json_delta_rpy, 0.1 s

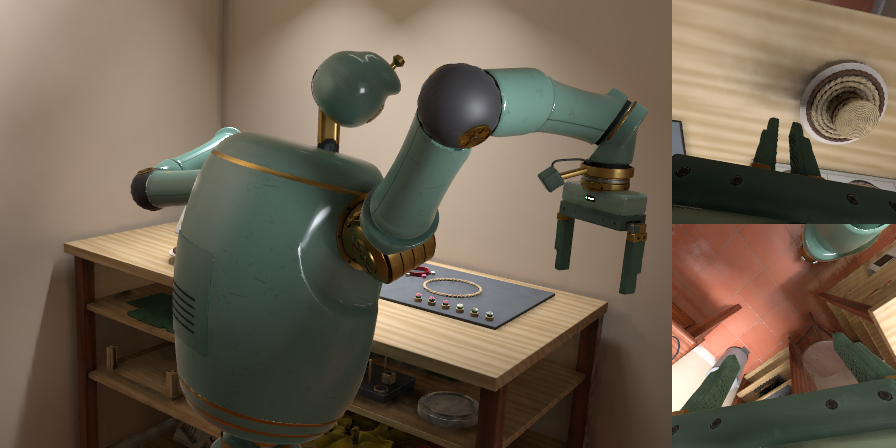R 324 -422 278, 0 0 -100, 0 100 0, 110. L 184 663 110, -1 1 -100, -36 93 1, 14. Base. Camera -490 -1164 565, 46 86 -22, 88 -47 5

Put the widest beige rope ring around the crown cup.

{"left": {"position": {"x": 17.3, "y": -16.2, "z": -0.3}, "grip": 0.20}}
